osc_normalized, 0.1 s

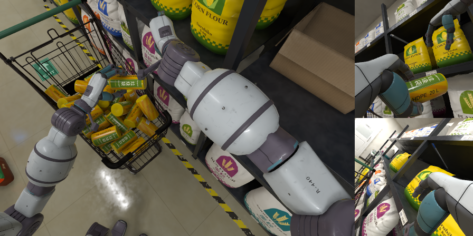R 807 47 1223, 52 26 -81, 60 56 57, 80, tips 21 8 153, 30 108 155, 6 108 155. L 683 180 1063, 80 -27 -53, -59 -20 -79, 52, tips 21 -19 153, 29 -93 154, 5 -91 154. Base. Camera 349 -226 1675, 42 19 -89, 44 -90 2

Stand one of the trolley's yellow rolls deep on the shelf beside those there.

[-0.053, 0.042, -0.076, 0.039, 0.162, -0.041, -0.34, 0.000, 0.000, 0.000, 0.000, 0.000, 0.000, 0.000, 0.000, 0.000, 0.000, 0.000, 0.000, 0.000, 0.000, 0.000, 0.37, 0.000, 0.000, 0.000, 0.000, 0.000, 0.000, 0.000, 0.000, 0.000, 0.000, 0.000, 0.000]
